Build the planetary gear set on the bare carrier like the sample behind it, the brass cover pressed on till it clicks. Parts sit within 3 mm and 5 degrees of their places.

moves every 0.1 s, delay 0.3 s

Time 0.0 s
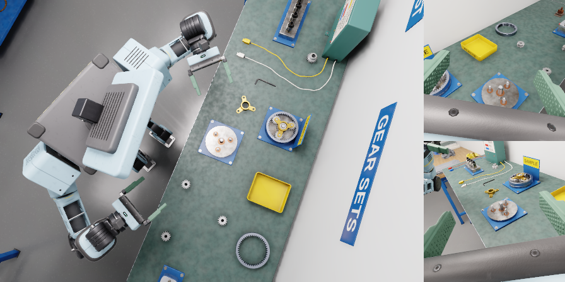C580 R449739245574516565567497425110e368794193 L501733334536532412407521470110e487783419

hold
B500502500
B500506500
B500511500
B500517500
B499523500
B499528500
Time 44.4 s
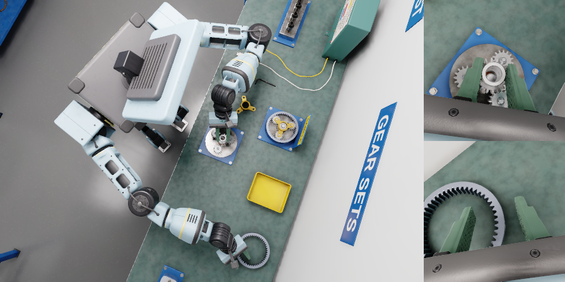C580 R529801172544567440419500441052e434762236 L509786298502577436400500497029e545762399

L500514500
L499515500
L500513500
L500512501
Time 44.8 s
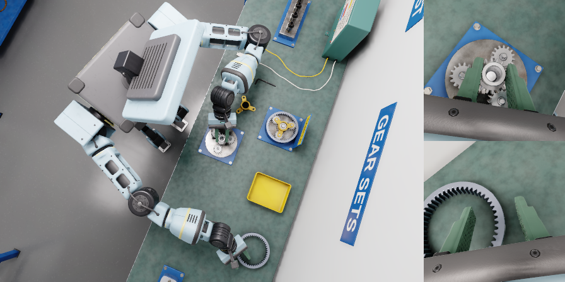C580 R529801172544567440419500441052e434762236 L508791298501577436400500498029e545764399

L500510501
L499509500
L499505500
hold
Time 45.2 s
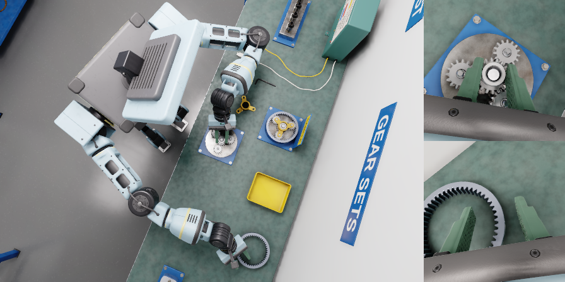C580 R529801172544567440419500441052e434762236 L508796298501577436400500498029e544768400

hold
L500501500500501501513
hold
hold
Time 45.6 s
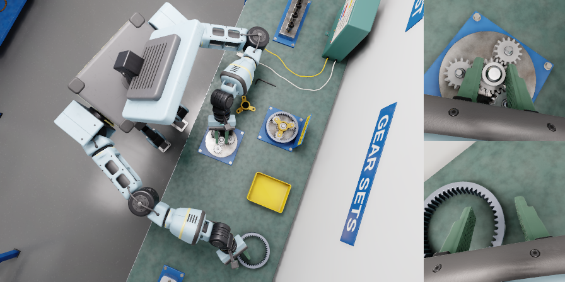C580 R529801172544567440419500441052e434762236 L508798298502576435400501498029e544770400

hold
L500493500
L500480500e502486496
L507471505500499500500e503480504
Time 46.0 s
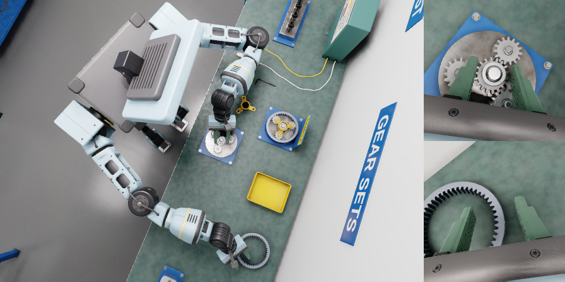C580 R529801172544567440419500441052e434762236 L508799298500576435400500499042e544770401

L519470513501498500500
L531477523502498500500
L537488531502498500500
L537495537502498500500
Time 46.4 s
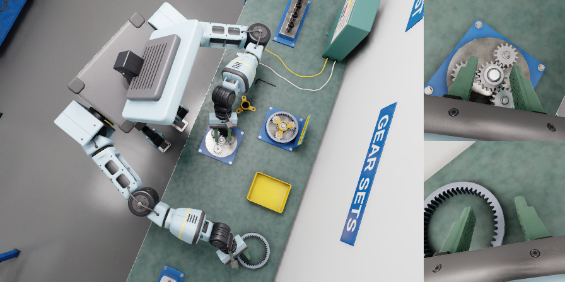C580 R529801172544567440419500441052e434762236 L510790299501577436400500498042e544765401

L535499541502497500500
L530502544501497500500e484492553
L526505547501497500500
L521510547502498500500
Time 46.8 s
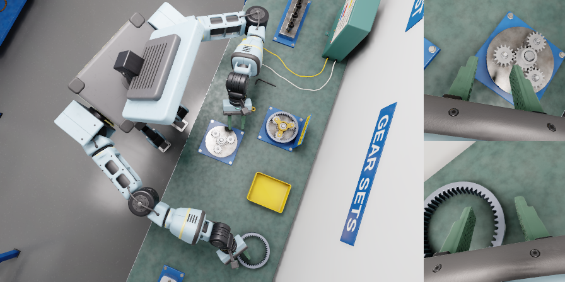C580 R529801172544567440419500441052e434762236 L525785313503579438400500495042e543760417

L516519545503498500500
L510524535502498500500
L505524519501498500500
L502518506
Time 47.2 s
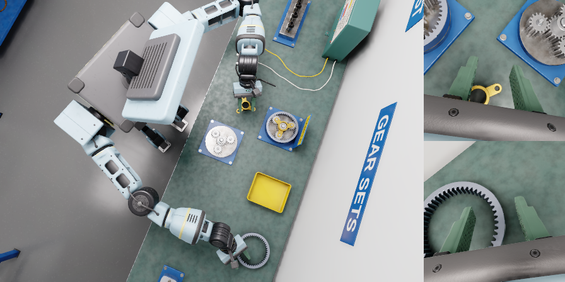C580 R529801172544567440419500441052e435762236 L535788333505580440400500491042e535758440

L500509501
hold
hold
hold
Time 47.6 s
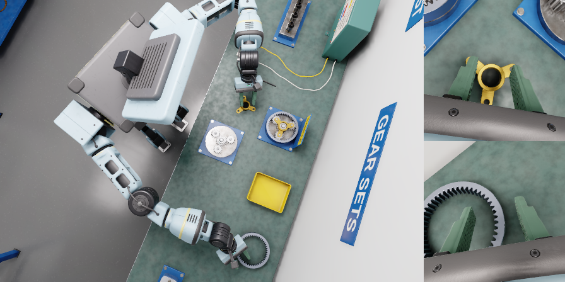C580 R529801172544567440419500441052e435762236 L537797340506581441401500489042e528757449

R500509500500500500485
R500518499
R500520499
R500515500
R500508500
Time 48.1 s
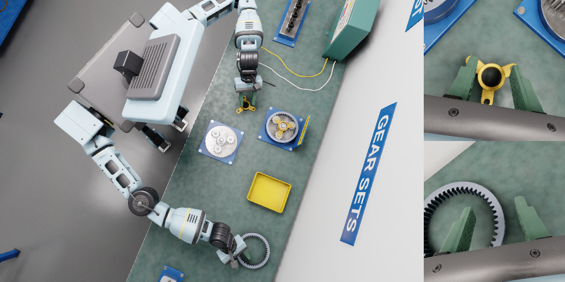C580 R529802172544567440419500441047e435762236 L537797340506581441401500489042e528757449

R500503500
hold
hold
R500500500500500500462
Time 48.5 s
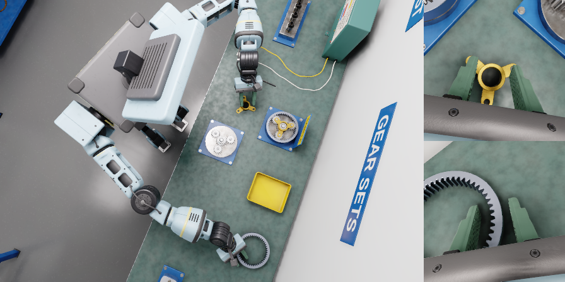C580 R529809171544567440419500441037e436765237 L537797340506581441401500489042e528757449

hold
hold
hold
hold
hold
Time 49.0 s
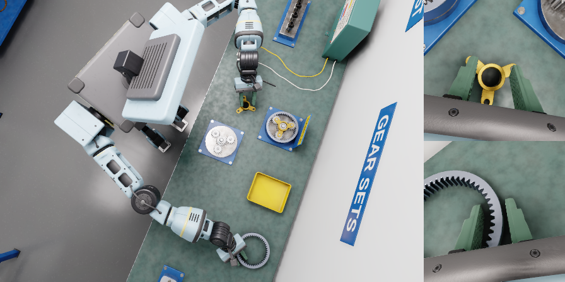C580 R529809171544567440419500441022e436765237 L537797340506581441401500489042e528757449

R500498501
R500486501
R501472503500497500500
R501461513500491499500
R500461525501485498500
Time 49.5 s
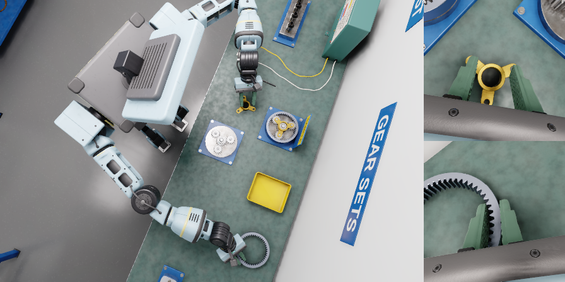C580 R529809171544567440419500441016e436765237 L537797340506581441401500489042e528757449

R499468538501481498500
R498474545501481498500
R498482550501481498500
R498486551502481498500
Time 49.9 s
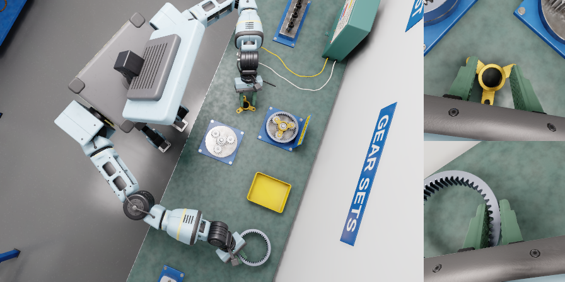C580 R529797177550568446428498431015e429760231 L537797340506581441401500489042e528757449

R498490552502482499500
R498491551502482498500e484498493
R497493552502481498500e486499494
R496494553502481499500e489501496
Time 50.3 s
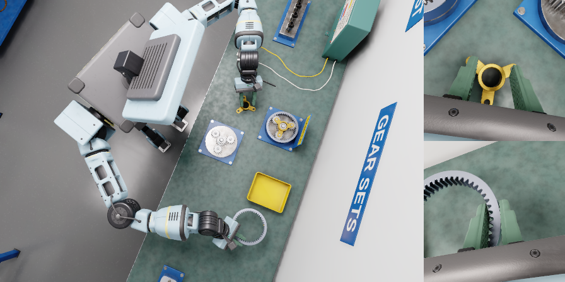C580 R528790197563567462450498413015e417759225 L537797340506581441401500489042e528757449

R497495553502481498500e492501497
R497495553502481498500
R496497553502481499500
R496495553502481499500
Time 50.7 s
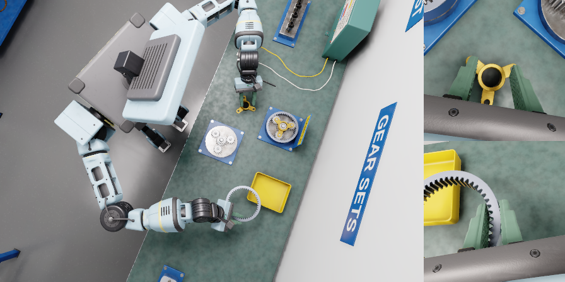C580 R526788219571568481476498403015e411759223 L537797340506581441401500489042e528758449

R495497553502481499500
R495497553502481499500
R495499553502481499500
R495499552503481500500e507503503
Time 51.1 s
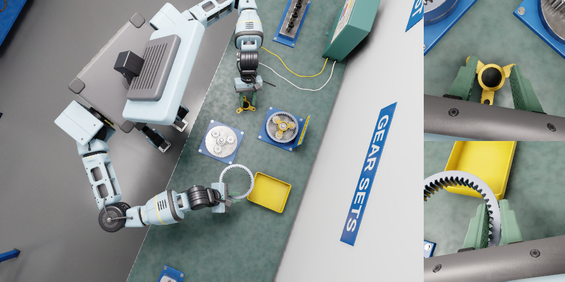C580 R525788241574568502504498400015e410760222 L537797340506581441401500489042e528758449

R494500552503481500500e512502505
R493501552502481500500e513504506
R493505551502481500500e514507507
R493508547502482500500e515508508
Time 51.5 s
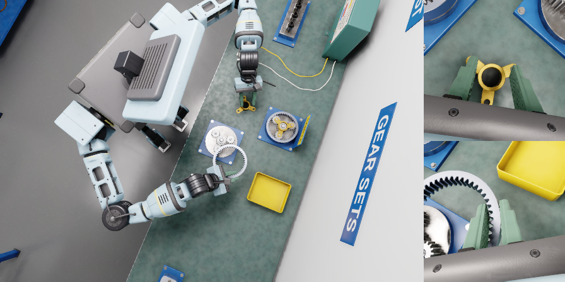C580 R523788263570567523532499405015e413761223 L537797340506581441401500489042e528758449

R495513531502488500500e510510506
R497514515502494500500e505510504
R498509504502498501500e501507502
Re501502501
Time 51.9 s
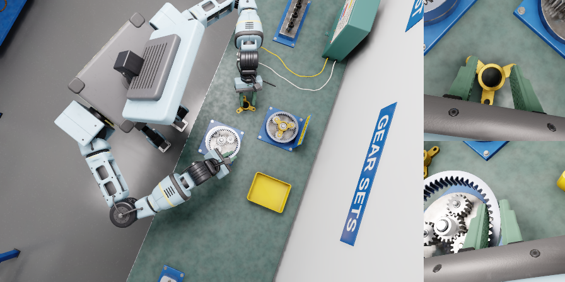C580 R520791285561567542557499418015e419763226 L537797340506581441401500489042e528758449

hold
hold
R500499499502500504500
R500502499502499507500
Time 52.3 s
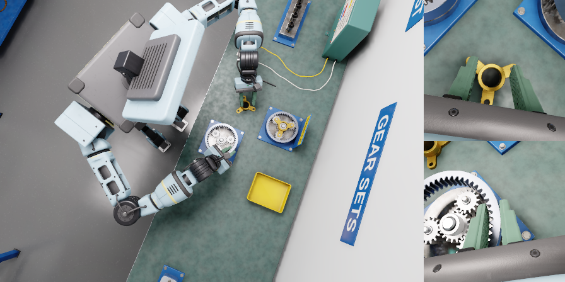C580 R520796289559567545562499421015e420766227 L537797340506581441401500489042e528757449

R500505500502499506500
R499509500
R499511500
R499510500
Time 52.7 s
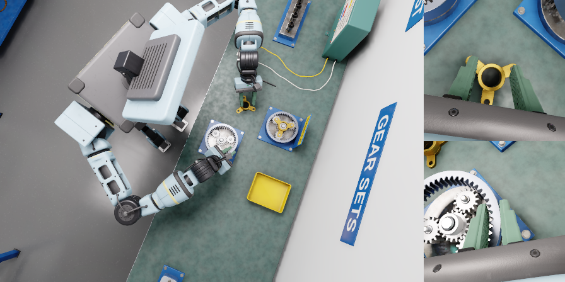C580 R520796288556569546562501421015e421766228 L537797340506581441401500489042e528758449

R499508500
R499506500502500501500
R499502500
hold
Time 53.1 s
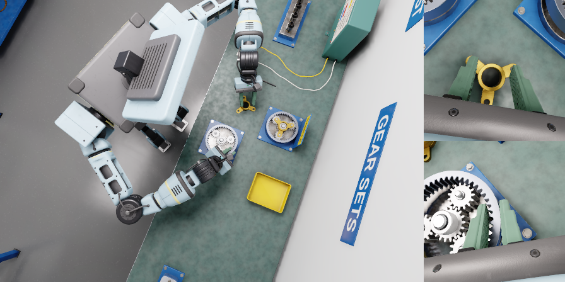C580 R520800288554571546562504422015e422768228 L537797340506581441401500489042e528758449

hold
hold
hold
R499499501
hold
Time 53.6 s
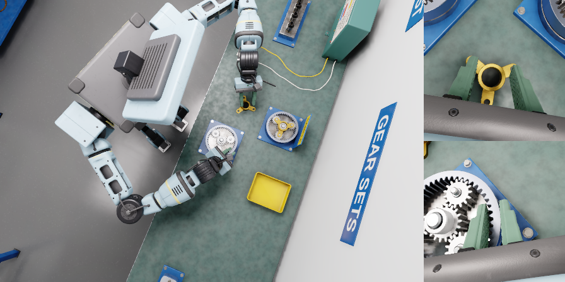C580 R520803288554570546562504422015e421769229 L537797340506581441401500489042e528758449

hold
R499500501500500500511
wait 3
R500494500
R500481500
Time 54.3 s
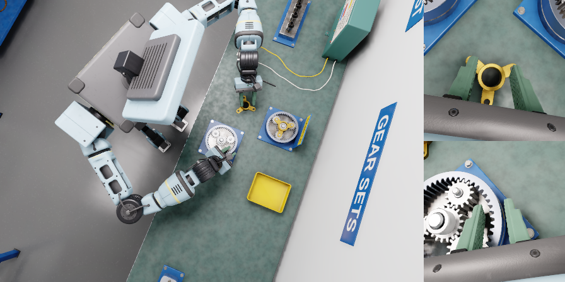C580 R520803289554570546562503422026e421769229 L537797340506581441401500489042e528758449

R499467498500502500500
R495458493500505500500e496474494
R489456485500508500500
R481461476500511500500
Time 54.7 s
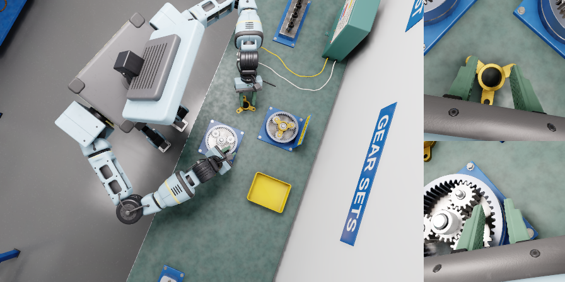C580 R520799289554570546562504422026e422767228 L537797340506581441401500489042e528758449

R474470468500512500500
R470476463500511500500
R468482462500511501500
R468486461500511500500
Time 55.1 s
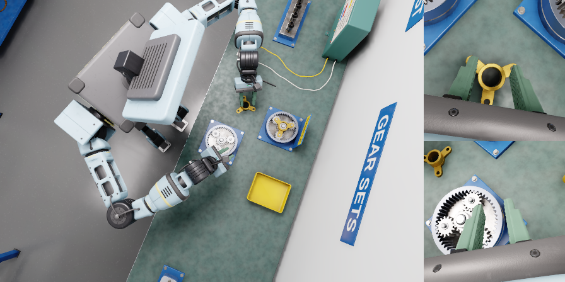C580 R515782283559570540553504415026e416757224 L537797340506581441401500489042e528758449

R467489460500511500500e453493492
R466491460500511500500e453494495
R466492460500511501500e454494498
R466494460500511501500
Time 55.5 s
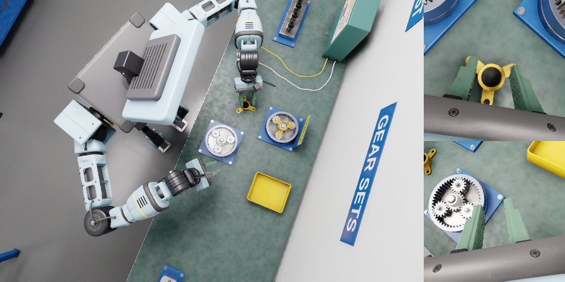C580 R501773266565570529538504408026e398754219 L537797340506581441401500489042e528758449

R466495460500511500500
R465498460500512500500
R465497459500512500500
R465497459500511500500
